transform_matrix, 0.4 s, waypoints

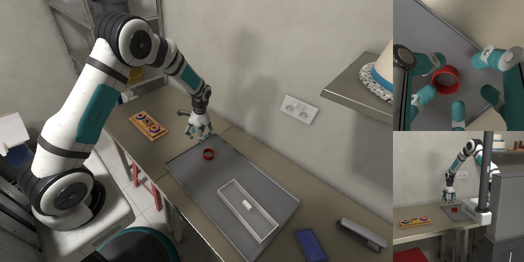R 605 118 922, 0 0 -100, 95 -30 0, 57, tips 0 -37 146, 35 -11 146, 22 29 146, -22 30 146, -35 -11 146. Base. Camera 140 -377 1595, 49 54 -69, 76 -65 3
matrix: 0.297 0.955 -0.004 0.605 0.955 -0.297 0.003 0.118 0.001 -0.005 -1.000 0.922; gripper: 0.057; thumb: 0.000 -0.037 0.146; index: 0.035 -0.011 0.146; middle: 0.022 0.029 0.146; ring: -0.022 0.030 0.146; little: -0.035 -0.011 0.146
base: 0.000 0.000 0.000

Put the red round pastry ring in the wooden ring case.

matrix: 0.305 0.952 -0.005 0.622 0.952 -0.305 0.002 0.053 0.000 -0.006 -1.000 0.875; thumb: 0.000 -0.036 0.146; index: 0.034 -0.012 0.146; middle: 0.021 0.029 0.146; ring: -0.021 0.029 0.146
